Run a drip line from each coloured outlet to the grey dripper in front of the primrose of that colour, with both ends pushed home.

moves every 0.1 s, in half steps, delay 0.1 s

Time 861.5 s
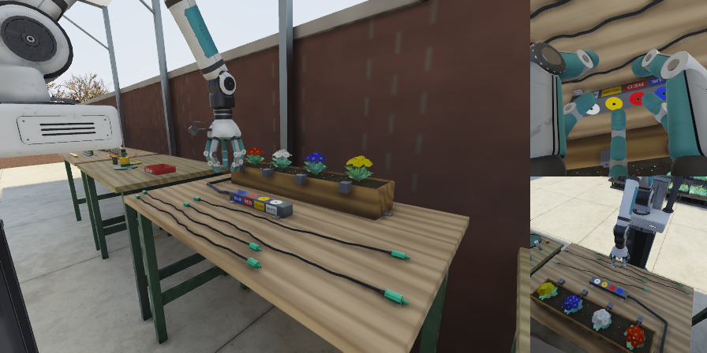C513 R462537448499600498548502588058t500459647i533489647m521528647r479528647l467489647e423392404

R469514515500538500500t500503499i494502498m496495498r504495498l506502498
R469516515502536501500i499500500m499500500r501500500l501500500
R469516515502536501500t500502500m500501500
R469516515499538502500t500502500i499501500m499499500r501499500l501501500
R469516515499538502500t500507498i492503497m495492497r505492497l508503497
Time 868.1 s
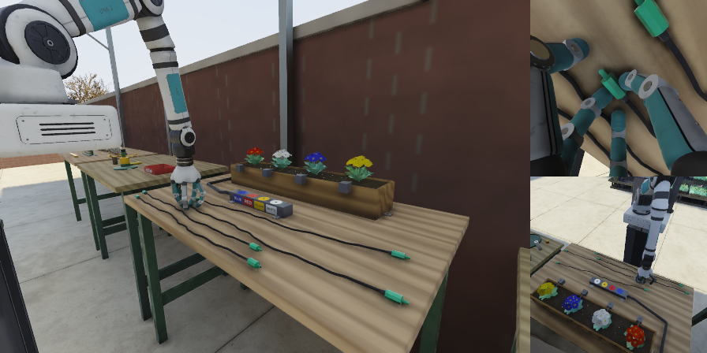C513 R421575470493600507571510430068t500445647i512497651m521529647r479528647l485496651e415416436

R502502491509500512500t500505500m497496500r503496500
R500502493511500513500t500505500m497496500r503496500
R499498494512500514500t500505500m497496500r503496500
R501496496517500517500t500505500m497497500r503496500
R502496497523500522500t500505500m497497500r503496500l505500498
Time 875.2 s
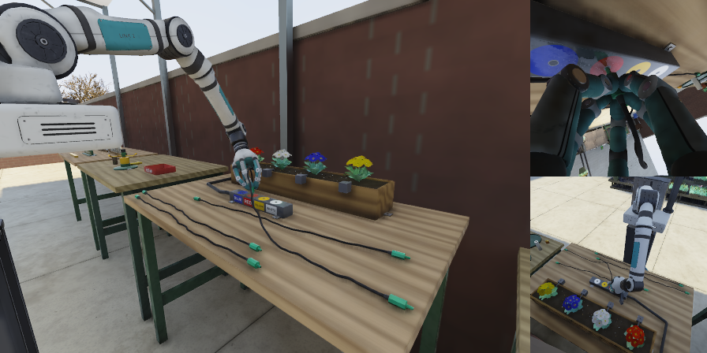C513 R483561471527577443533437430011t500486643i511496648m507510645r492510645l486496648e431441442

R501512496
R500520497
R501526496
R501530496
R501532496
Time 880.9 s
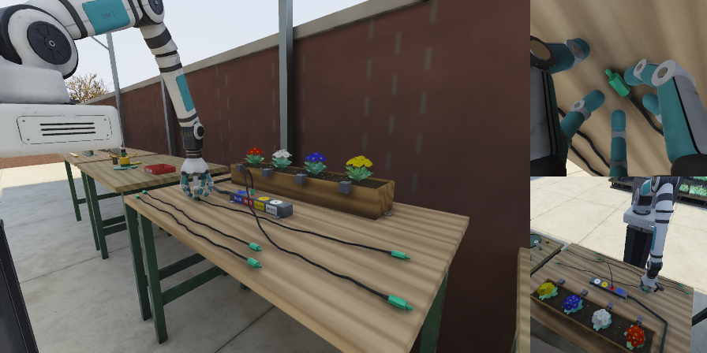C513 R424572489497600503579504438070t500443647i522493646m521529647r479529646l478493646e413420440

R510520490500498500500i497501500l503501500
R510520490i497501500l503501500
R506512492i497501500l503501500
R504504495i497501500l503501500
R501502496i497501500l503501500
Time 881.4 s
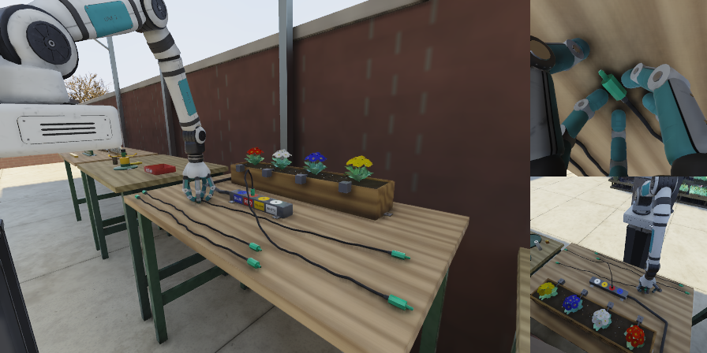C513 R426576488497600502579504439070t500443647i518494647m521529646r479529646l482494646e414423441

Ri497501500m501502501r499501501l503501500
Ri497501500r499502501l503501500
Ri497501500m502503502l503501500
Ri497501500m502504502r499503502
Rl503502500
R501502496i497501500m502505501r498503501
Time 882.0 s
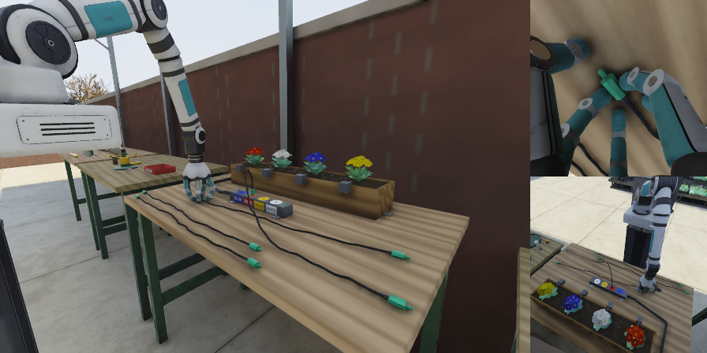C513 R426576488497600502579504439070t500443647i514495647m521529647r479529647l485495647e414423441

R501502496502500501500t500502500i498500499m499498500r501498500l501500499
R502502494505500506500t500505500m497495500r503495500
R502502494509500512500i499500499m497495500
R502500494513500517500t500505500m497496500r503496500
R501498496516500522500t500505500m497496500r504496500
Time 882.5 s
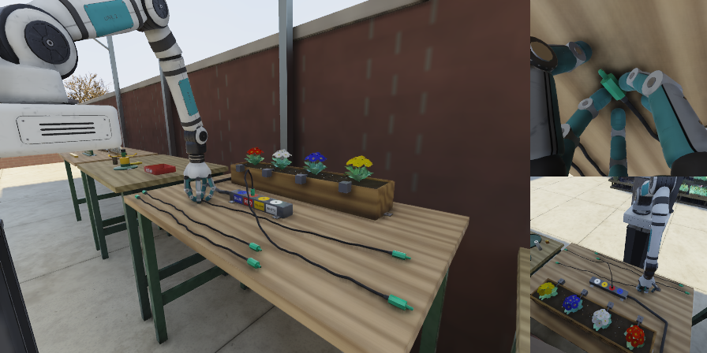C513 R427576487492599507579511439062t500447647i514496647m519526647r481526647l484495647e418422440

R502496494518500526500t500505500m497496500r503496500
R502496494521500528500t500505499m497497500r503496500
R504496495523500529500t500505499m497497500r503496500
R504498495525500531500t500505500m497497500r503496500
R502498497525500531500m498497500r503496500
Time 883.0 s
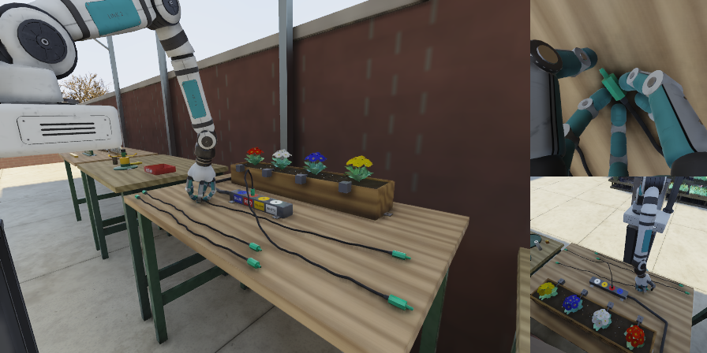C513 R427575487468592524573540444048t500455646i514496647m515521646r486520646l485495647e429424435

R502500497525500531500t500504500m498497500r502497500
R505500496525502531500t500505500m498497500r503496500
R505498496525502531500t500505500m498498501
R502496497523500532500t500505500m498498501r503497500
R501496496522500531500t500505500m498497500r503496500
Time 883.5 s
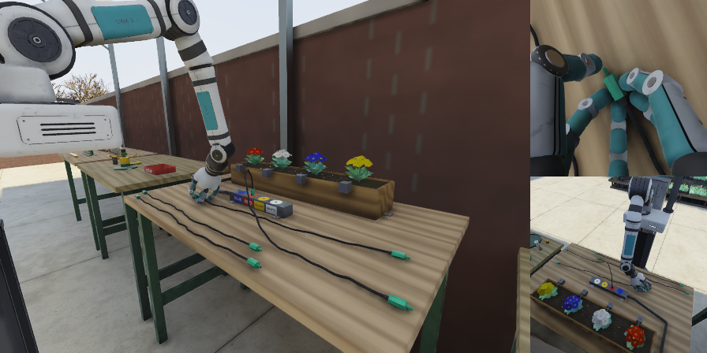C513 R427574487445571543556570456035t500462646i514496647m512516646r489515646l485495647e442435432

R501494496521500525500t500505500m497496500r503496500
R501494496519500521500t500505500m497496500r499500500
R501496496511500515500t500505500m497496500r499501499
R502498497505500506500t500505500m497496500
Rt500505500m499500500r500501500
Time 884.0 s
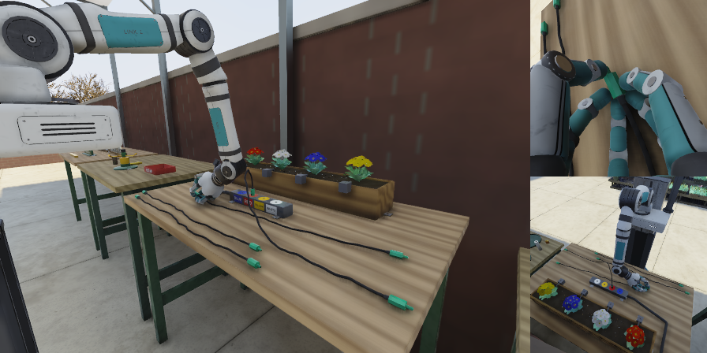C513 R427573487432552552541586468026t500469646i514495647m509512647r490513646l485495647e449443431

Rt500505500m500501499
Rt500505500m500501499
R498496499t500505500
Rt500505500
R500494497t500505500
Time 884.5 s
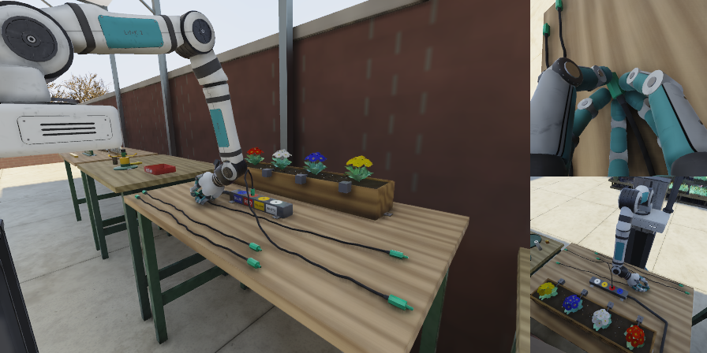C513 R427572487432551553541586469021t500477647i514496647m509513647r490514647l484495647e449443431

R500492497t500505500
R500490497t500505500
R500488497t500503500
R508480496495500496500t500505496i489503494m494491494r506492495l511503494
R520468497493502490500t500511493i481506488m489484488r511485489l519506488
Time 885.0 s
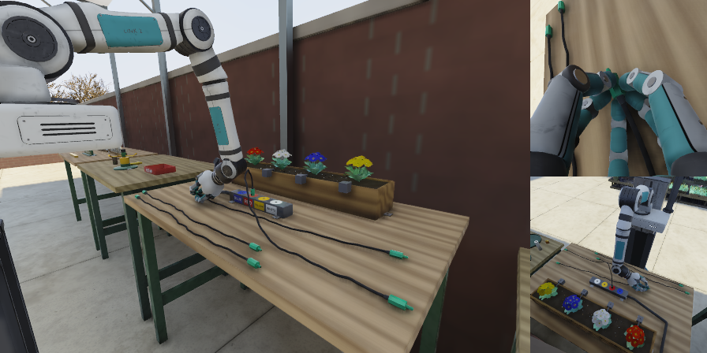C513 R427570487432552552541585468018t500483647i514496647m509513647r490514647l485495647e448440430

R528462499487504483500t500515490i476508483m485479483r514480484l524508483
R531462498483506480500t500512493m486481485r513482487
R529466501481506476500r512483487l523509484
R526470505481506476500m487483486
R525474506478506476500i478509484
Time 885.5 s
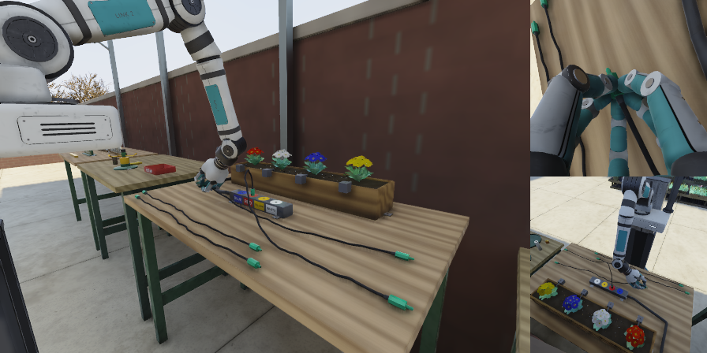C513 R435562487446570546554571454011t500486644i511496646m507510645r492511645l486495646e441423426

R525476506476506475500
R522478507476506475500
R521480508476506475500
R523480509477506473500
R523480509476506475500
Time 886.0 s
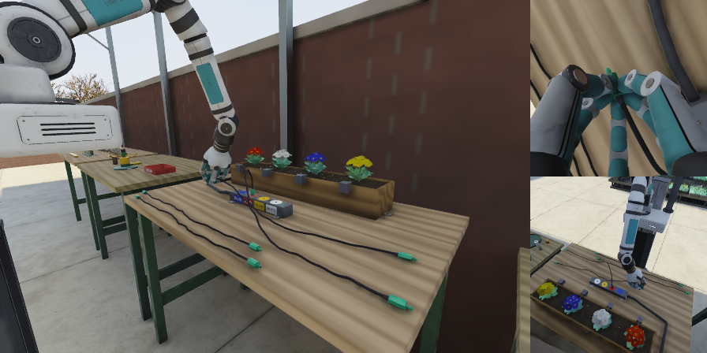C513 R442557489467589531564545438011t500486644i511496646m507510645r492511645l486495646e431413426

R523480509475508474500
R523482509475508474500
R523484509473508475500
R524486508472508474500
R525488506472508474500
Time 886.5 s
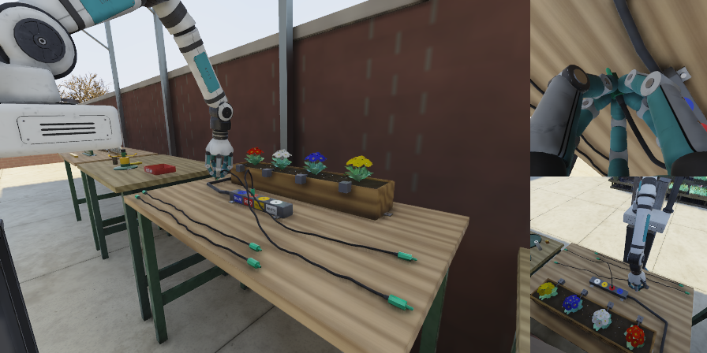C513 R449552492492599509567512426011t500486644i511496646m507510645r492511645l487495646e424412430

R525488503472508477500t500510494i478510484l523510483
R526490505472508477500
R526492505472506474500
R528496503472506477500
R528500499472508477500
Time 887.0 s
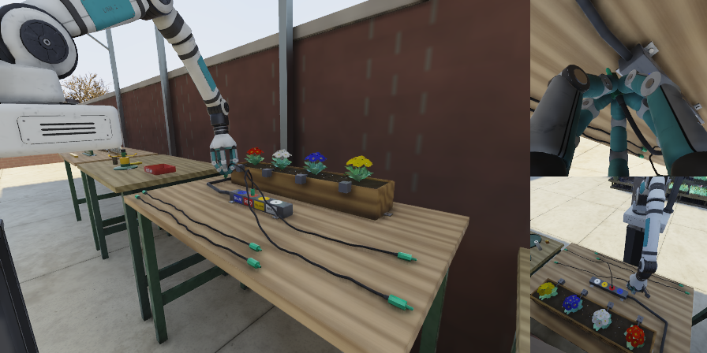C513 R457550494514597482560477424011t500486644i511496646m507510645r492511645l486495646e420420437

R530504493472508477500
R530506490473506480500
R534514478474506481500
R536524462476504482500
R532524456481504486500
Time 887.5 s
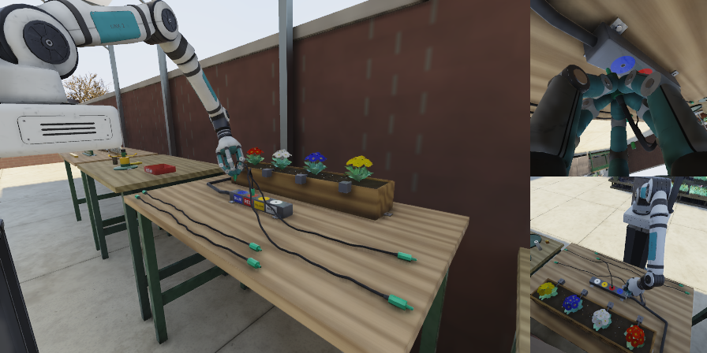C513 R467553490530585457548447430011t500486644i511496646m507510645r492511645l486495646e421434444

R526520462487504491500
R515512473492502494500
hold
R498500496
Rt500509496i478511483l524510483
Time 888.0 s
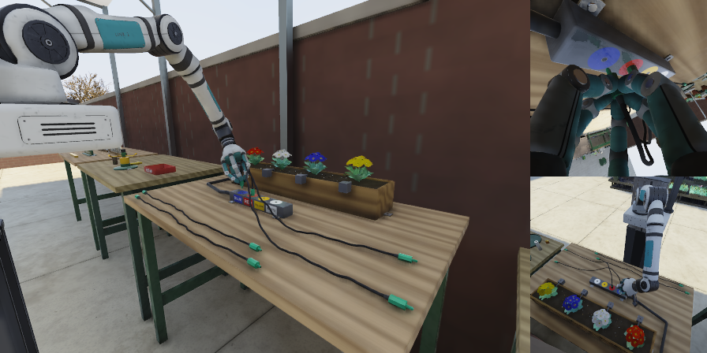C513 R472557483534579448543438434011t500486644i511496646m507510645r492511645l486495646e422438445

hold
hold
hold
R501504498503500502500
R504510498505498504500
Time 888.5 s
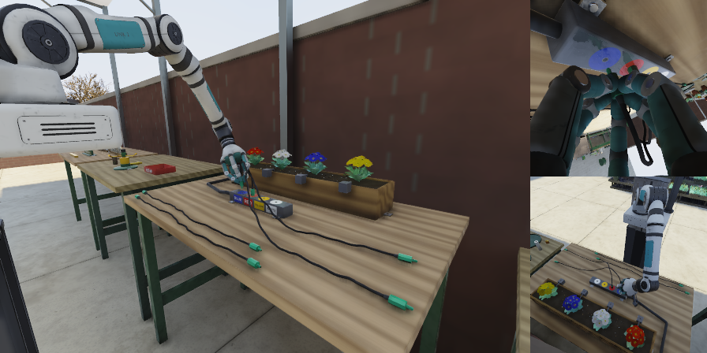C513 R472557483534579449543439434011t500486645i511496646m507510645r492511645l487495646e423438445

R504510498
R501510496502500501500
R502508491
R502508487t500509495l524511482
R502510491
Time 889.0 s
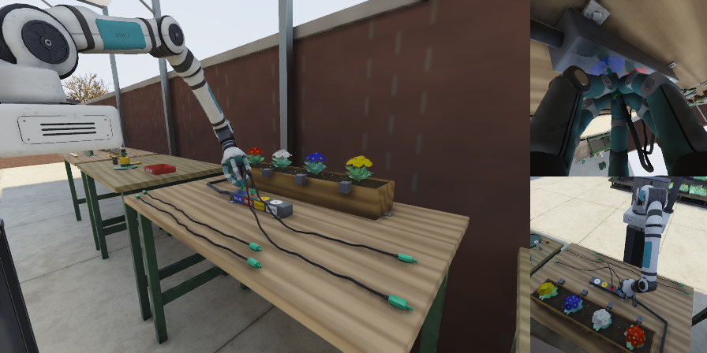C513 R472560482533580450544441433011t500486645i511496646m507510645r492511645l487495646e424439445

R500512497
R500518497
R500528497
R500532497
R499536494t500510493i478506484m487480485r512480486l522505485
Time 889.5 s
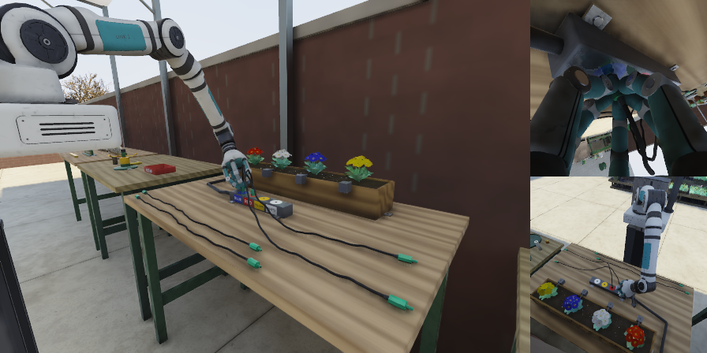C513 R472564482533580450544440433012t500488644i511498646m507512646r493514646l487498646e424443446

R501532496
Rt500509494
R502520494
R502510494
R502500494i479505485
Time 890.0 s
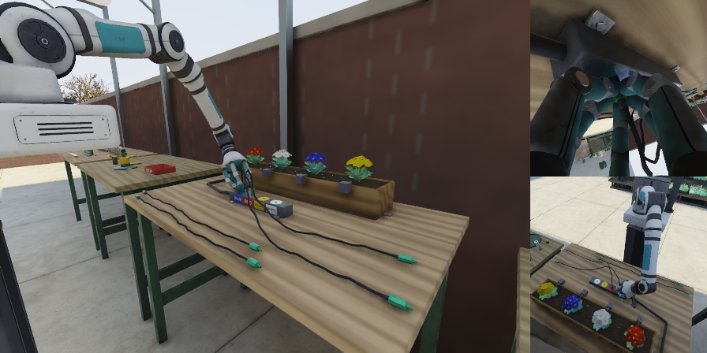C513 R472564482533580450544440433012t500489642i510499645m507513646r492515646l486498646e424443446

R502492494
hold
R501494496m488483487r512483487
hold
hold
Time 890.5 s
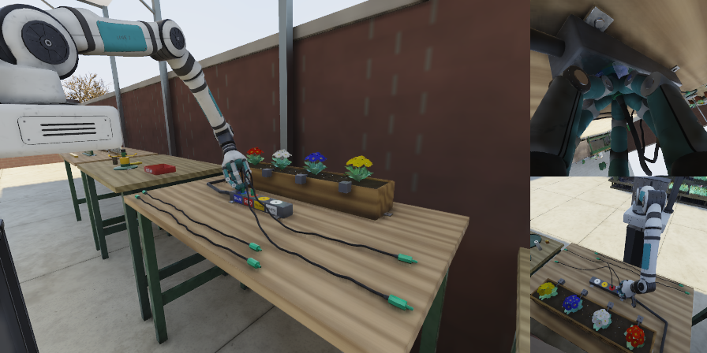C513 R472563482533580451544441433011t500487644i511496646m507510645r492512645l486496646e424441446

R500496497t500506497i489505493m494491494r506492494l512504493
R500498497t500501500i499500500m500499500r500499500l501500500
Rt500499500i501500500m500501500r500501500l499500500
R500500497m500501500
R500500497t500499499i500500499m500500499r500500499l500500499
R498494499502500501500i501500499m501501499r499500499l499500499
R495484504506500502500t500494500i505498499m503504499r497504499l495498499
R491470508511500505500t500489502i512496500m507509500r493508500l490497500
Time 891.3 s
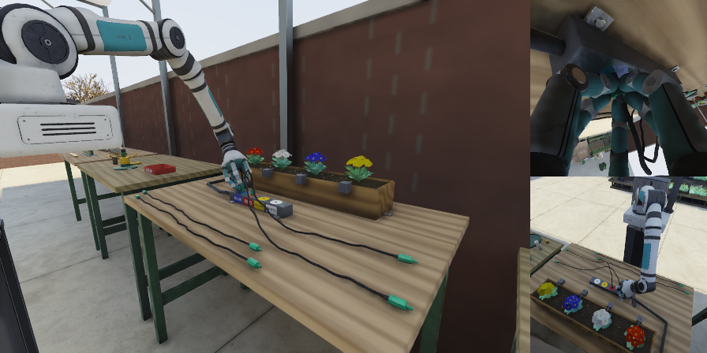C513 R472562482532581451545442432015t500485643i513495646m508512645r491514645l484495646e424439445

R487454515517498510500t500485503i515495501m509511501r492510501l488496501
R483446513519496514500t500486502i515496501m509511501r492510501l488496501
R480452497519488514500m506508501r495507501
R479464482518478513500t500497501
R477472473515474513500
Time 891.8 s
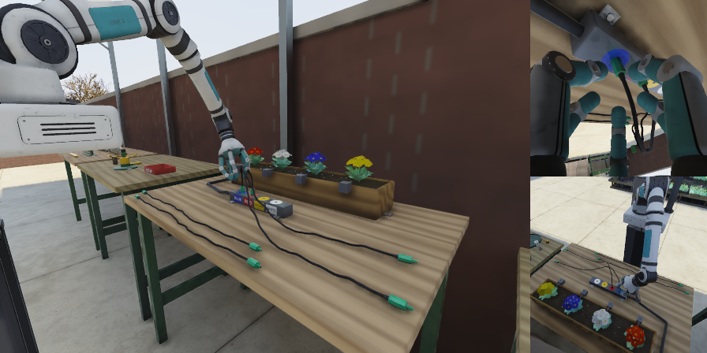C513 R467551485526591467555458428048t500467646i530490646m519525646r481526646l470490647e422421437

R478476466513472512500
R477482463512470511500
R477484461509470512500
R478486459508468513500
R479486457508468513500
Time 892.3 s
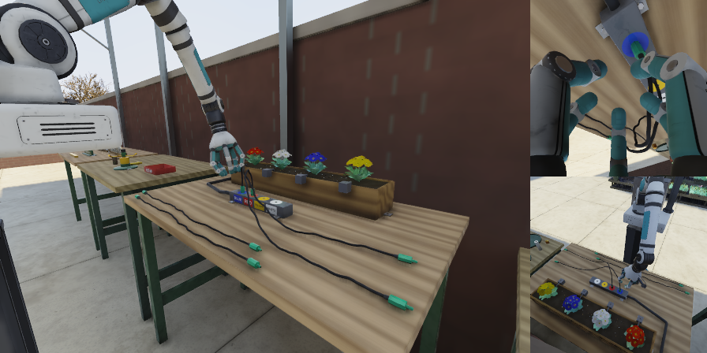C513 R461546476522596485578473443050t500467647i531490646m519527646r481526646l469490647e419406426

R479486457506468512500
R479488457506468512500
R480490456505466514500
R479490455505466514500
R480490453503466512500
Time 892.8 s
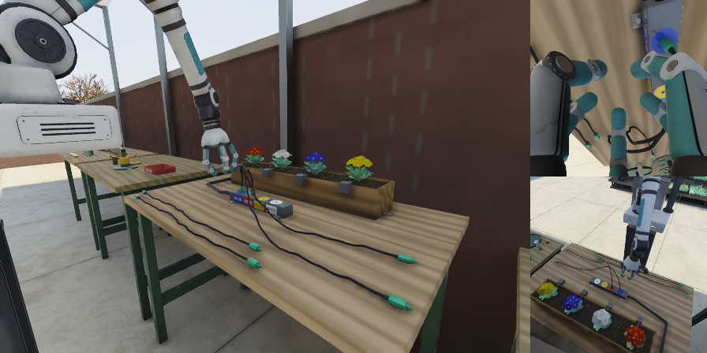C513 R455544465513599497594486470050t500467647i531490646m519527646r481526646l469490647e419397415

R482492454502464514500
R483494455501464513500
R486494455501464513500
R489494455499464512500
R490496456498464509500
